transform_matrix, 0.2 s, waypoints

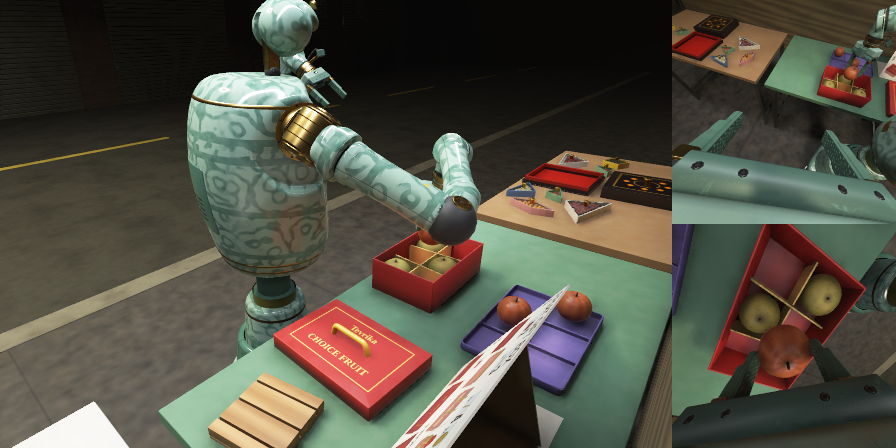R 386 -213 162, -5 15 -99, -91 40 11, 70. L 367 363 418, 51 -58 -63, -82 -56 -13, 110. Base. Camera -275 -1036 637, 38 83 -41, 91 -42 -1
right matrix: -0.415 -0.908 -0.053 0.386 -0.903 0.404 0.149 -0.213 -0.114 0.110 -0.987 0.162; gripper: 0.070
left matrix: 0.278 -0.816 0.507 0.367 -0.585 -0.562 -0.584 0.363 0.762 -0.134 -0.634 0.418; gripper: 0.110
base: 0.000 0.000 0.000

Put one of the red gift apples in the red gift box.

right matrix: -0.415 -0.908 -0.052 0.368 -0.902 0.404 0.151 -0.184 -0.116 0.110 -0.987 0.159; gripper: 0.065
left matrix: 0.277 -0.816 0.507 0.366 -0.585 -0.562 -0.584 0.363 0.762 -0.135 -0.633 0.418
